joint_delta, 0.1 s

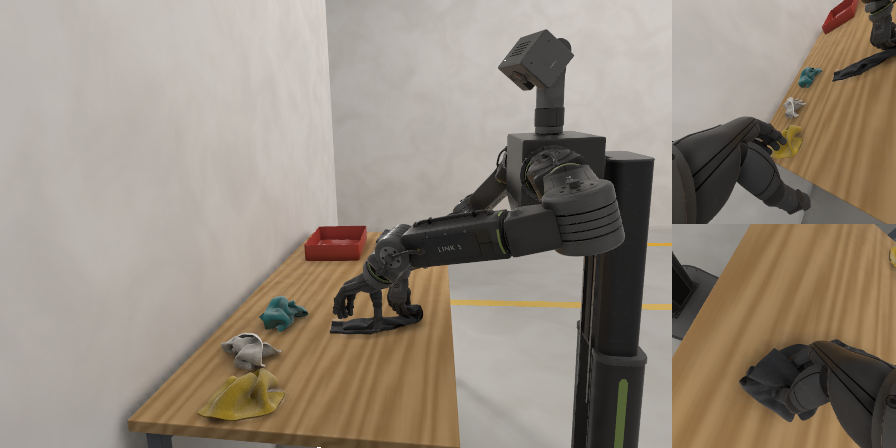R joints 30 44 -58 93 -128 74 153, 413 -240 44, -21 -50 -84, 31 78 -54, 2, tips 14 36 102, 18 51 105, 4 50 105, -11 47 102, -23 48 92. L joints 62 89 -77 112 96 -36 -18, 459 354 272, 7 -5 -100, -82 57 -8, 66, tips 12 0 104, 18 -78 105, 4 -79 105, -11 -79 102, -23 -80 90. Torso joints 862. Base. Camera 302 1256 676, 21 -95 -22, -98 -20 -6

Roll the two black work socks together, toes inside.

R560463427465479555549498t501510495i500492497m500498499r500500500 L500500500500501500500501t500500500i500500500m500500500r500500500l500500500 B500500500
